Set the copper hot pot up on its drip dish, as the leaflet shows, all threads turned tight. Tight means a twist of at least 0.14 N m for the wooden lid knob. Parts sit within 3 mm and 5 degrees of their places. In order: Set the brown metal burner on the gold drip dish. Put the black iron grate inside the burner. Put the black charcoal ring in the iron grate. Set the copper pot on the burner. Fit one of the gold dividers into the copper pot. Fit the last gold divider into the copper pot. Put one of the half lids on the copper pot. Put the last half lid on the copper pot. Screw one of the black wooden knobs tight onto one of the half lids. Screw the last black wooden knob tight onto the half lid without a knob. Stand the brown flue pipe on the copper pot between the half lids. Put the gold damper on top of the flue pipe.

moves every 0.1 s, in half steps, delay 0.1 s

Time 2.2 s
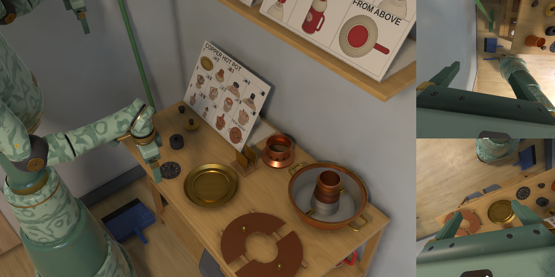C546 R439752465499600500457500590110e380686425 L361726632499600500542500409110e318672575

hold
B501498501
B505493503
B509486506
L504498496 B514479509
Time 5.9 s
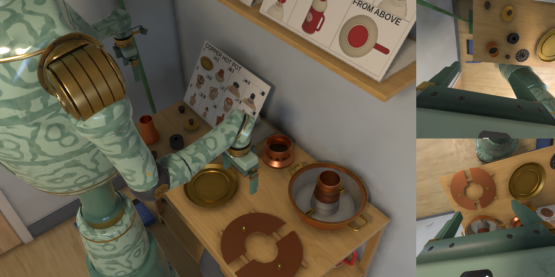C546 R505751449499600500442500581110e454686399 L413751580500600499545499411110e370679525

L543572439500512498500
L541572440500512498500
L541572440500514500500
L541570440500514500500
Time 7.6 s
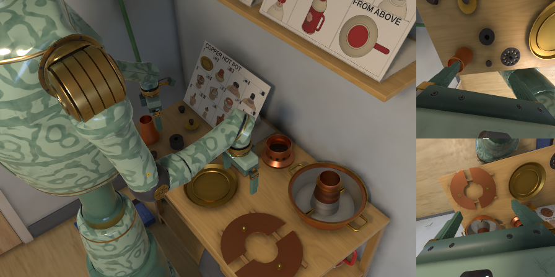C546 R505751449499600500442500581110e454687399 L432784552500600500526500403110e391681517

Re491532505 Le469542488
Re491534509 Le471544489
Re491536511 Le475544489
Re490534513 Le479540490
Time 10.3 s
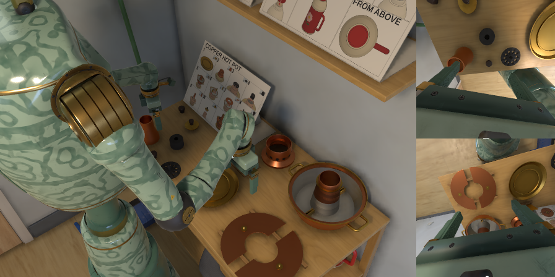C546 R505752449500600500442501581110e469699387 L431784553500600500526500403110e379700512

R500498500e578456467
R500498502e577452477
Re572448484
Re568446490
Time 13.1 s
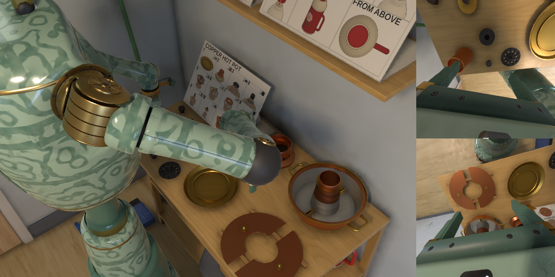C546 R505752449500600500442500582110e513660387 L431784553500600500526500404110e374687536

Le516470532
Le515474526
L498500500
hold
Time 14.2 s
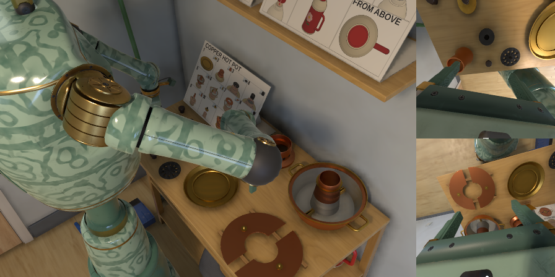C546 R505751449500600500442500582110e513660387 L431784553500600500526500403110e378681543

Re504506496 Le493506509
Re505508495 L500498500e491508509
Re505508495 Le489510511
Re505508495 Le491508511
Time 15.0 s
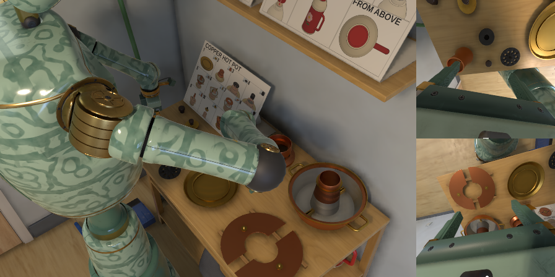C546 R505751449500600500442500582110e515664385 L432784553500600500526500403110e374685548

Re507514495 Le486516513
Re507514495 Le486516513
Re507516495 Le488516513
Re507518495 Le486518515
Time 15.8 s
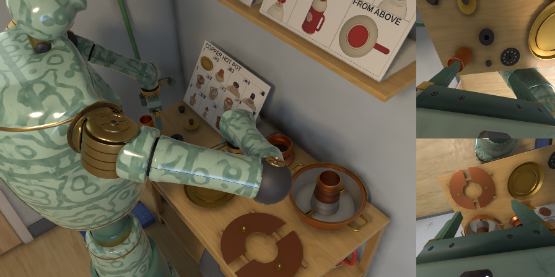C546 R505751449500600500442500582110e518671382 L432784553500600500526500404110e369692553

Re506518497 Le488520513
Re506518497 Le490520513
Re506518497 Le490520513
Re506518497 Le491522511
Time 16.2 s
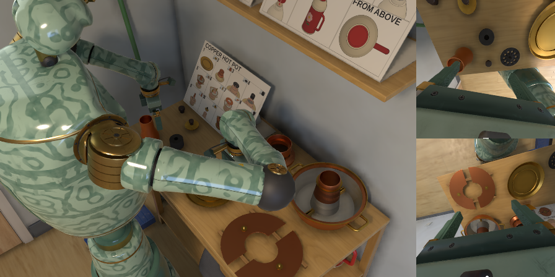C546 R505751449500600500442500581110e519675381 L432784553500600500526500404110e366697556

Re506518497 L500498498e491520511
Re506516497 Le493520511
Re506516497 Le493520511
Re506518497 Le493520511
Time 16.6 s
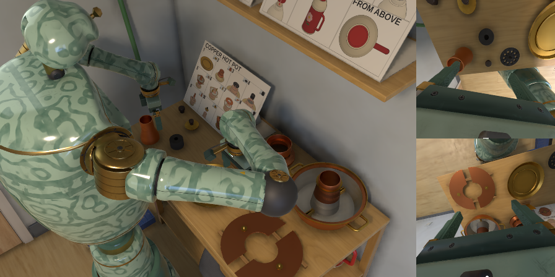C546 R505751449500600500442500582110e521679380 L432783552500600500526500404110e364702559

Re506518497 Le493522511
R498500500e506518499 Le493522509
Re506518499 Le493520509
Re506516499 L500500500e495520509
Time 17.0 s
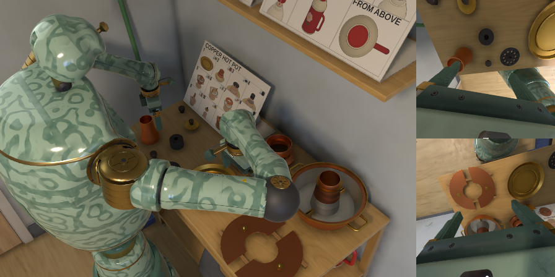C546 R505751449500600500442500582110e522683380 L432783553500600500526500404110e363706561

Re506516499 Le495522509
Re506518499 L500500500500500500500e495522509
Re504518498 Le495522509
Re504516498 Le495522507
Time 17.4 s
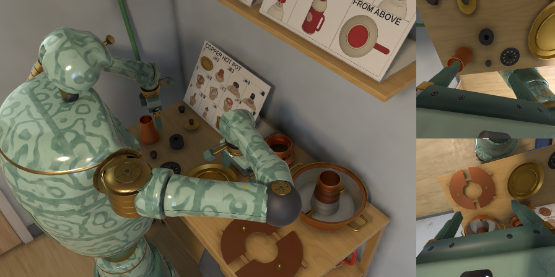C546 R505751449500600500442500582110e523686380 L432784553500600500526500404110e362711563

Re504514498 Le497520508
Re504514498 L498500500e497518508
Re506514501 Le497518508
R498500500e504516500 Le499520508
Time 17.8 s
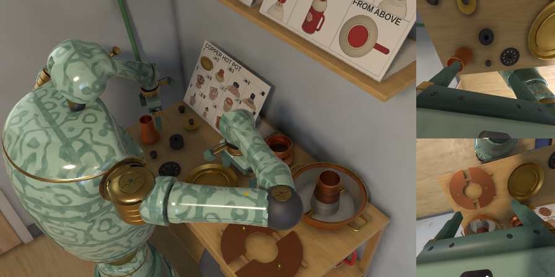C546 R505751449500600500442500582110e524690379 L432783553500600500526500404110e361715565

Re504516498 Le497520508
Re504514498 Le499522506
Re504514500 Le499520508
R500500498500498500500e504516500 Le499520508
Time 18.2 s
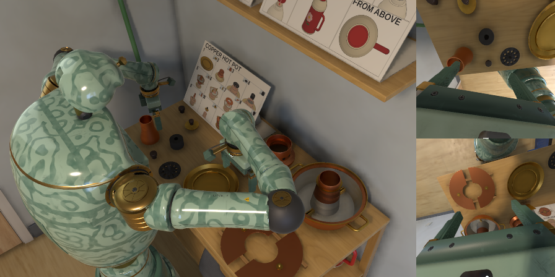C546 R505751449500600500442500582110e525693379 L432783553500600500526500404110e361720566

Re504516500 L500502500e499522508
Re504514500 Le501522508
Re504516502 Le501522508
R498502500e504516502 L498500498e499522506
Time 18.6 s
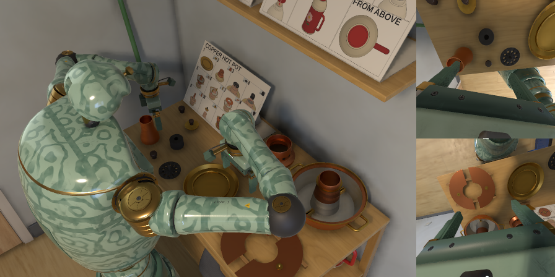C546 R505751449500600500442500581110e526696379 L432784553500600500526500404110e361724568

Re504512502 Le499518506
Re502510502 Le502514504
Re502510502 Le502514504
Re502508502 L500502500e502512504
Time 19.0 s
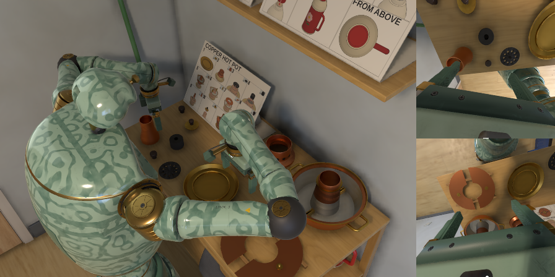C546 R505751449500600500442500581110e527699380 L432784552500600500526500404110e361728569

Re502508502 Le502512504
hold
Re502506500 Le500508502
hold
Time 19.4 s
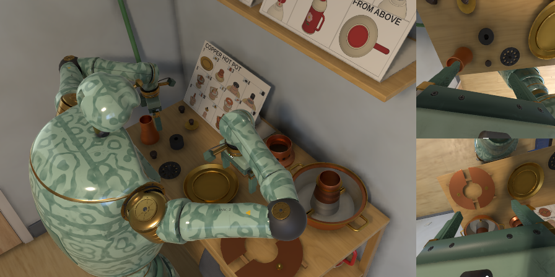C546 R505751449500600500442500581110e527701380 L432784553500600500526500404110e361730570

R500502500e500504500 Le500506502
hold
hold
hold
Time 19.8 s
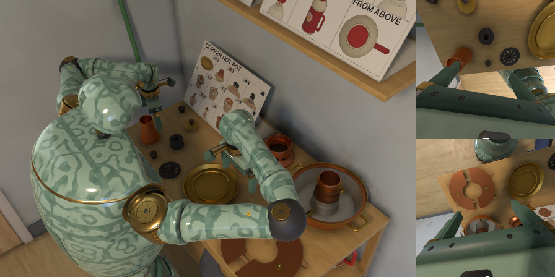C546 R505751449500600500442500581110e527701380 L432784552500600500526500404110e361732570

hold
hold
R508510515496482502500
R516522532490458501500
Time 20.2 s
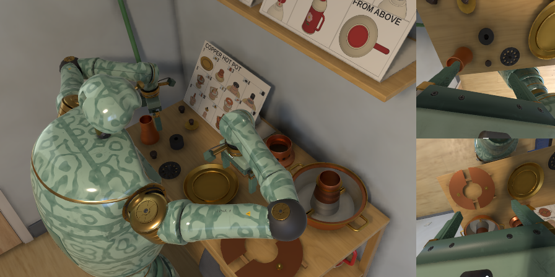C546 R505752450499600500440500580110e527701380 L432784552500600500526500404110e361731570

R524534549484438500500
R533540562482424500500
R537544567480416500500e509542600
R536544569480414500500e503550599
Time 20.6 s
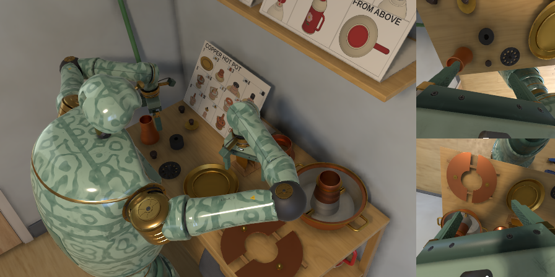C546 R512759461501599487409506541110e530706396 L432784553500600500526500404110e361731570

R538544571480414500500e495554594
R540546571480412500500
R540544571482412500500
R540544571482414500500e475546576
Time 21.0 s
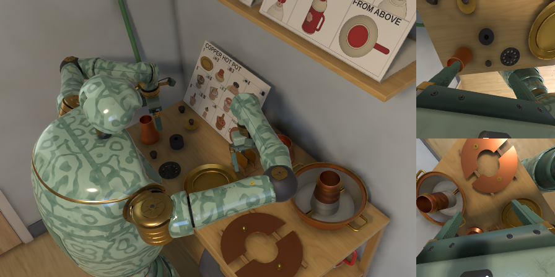C546 R520770477512596476403506475110e529717417 L432784553500600500526500404110e361732570

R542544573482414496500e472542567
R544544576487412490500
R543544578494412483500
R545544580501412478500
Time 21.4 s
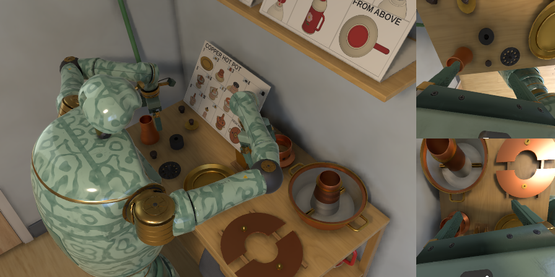C546 R529779493530593478439501420110e523729432 L432784553500600500526500404110e361732570

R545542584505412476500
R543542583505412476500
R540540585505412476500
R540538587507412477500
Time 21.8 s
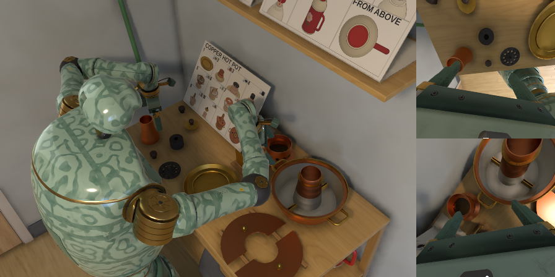C546 R538790512549587506502506400110e515748436 L432784553500600500526500404110e361732570

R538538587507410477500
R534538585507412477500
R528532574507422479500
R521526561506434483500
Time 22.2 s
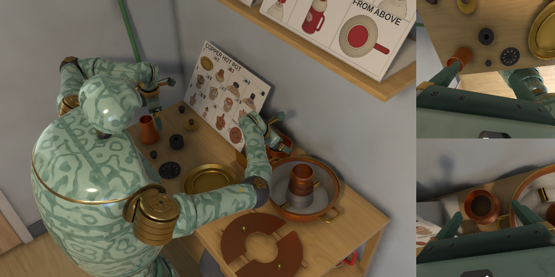C546 R545799530546579540563503422110e515750436 L432784553500600500526500404110e361732570

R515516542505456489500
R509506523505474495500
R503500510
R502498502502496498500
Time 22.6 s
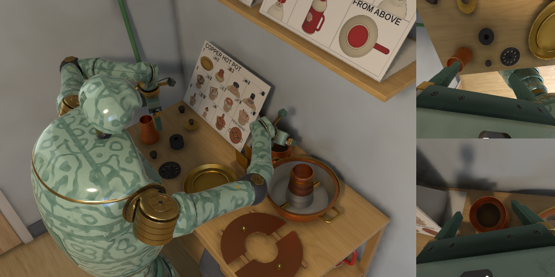C546 R548803538537575554583500444110e513750438 L432784553500600500526500404110e361732570

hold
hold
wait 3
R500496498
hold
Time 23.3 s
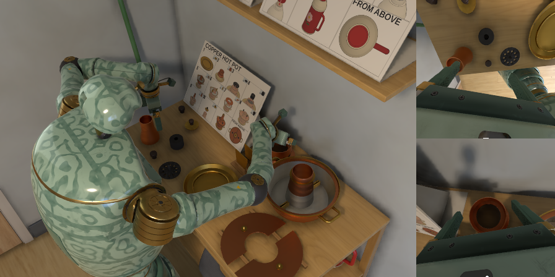C546 R548803538537575555583500444110e513750438 L432784553500600500526500404110e361732570

hold
hold
R500522504
R499546508502500500500
R499556506
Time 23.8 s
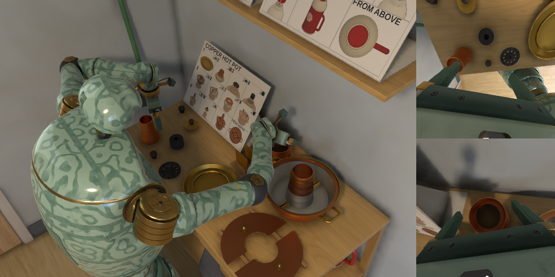C546 R548804538537575555583500444110e513750438 L432784553500600500526500404110e361732570

R498552502
R498542500
R500530498
R500516500
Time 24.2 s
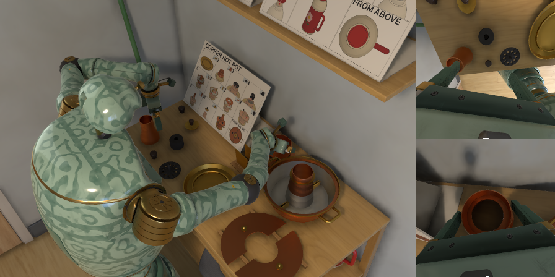C546 R548816539537574556583501444110e508754442 L432784553500600500526500404110e361732570

hold
R498498498
R498498498
hold
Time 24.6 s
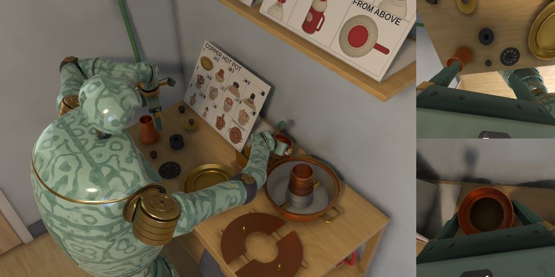C546 R548818539537574556583501444110e507755443 L432784553500600500526500404110e361732570

hold
hold
R500498500500500500460
R500498500500500500460
R500498500500500500460
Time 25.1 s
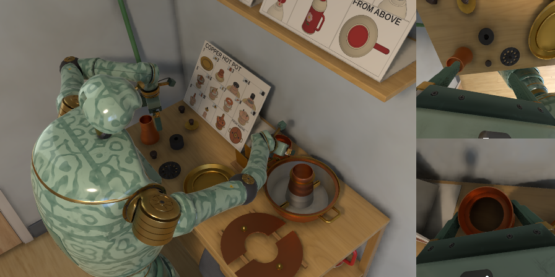C546 R548818539537574556583501444100e507755443 L432784553500600500526500404110e361732570

R500498500500500500490
R500498500500500500490
R498498498500500500490
hold
hold
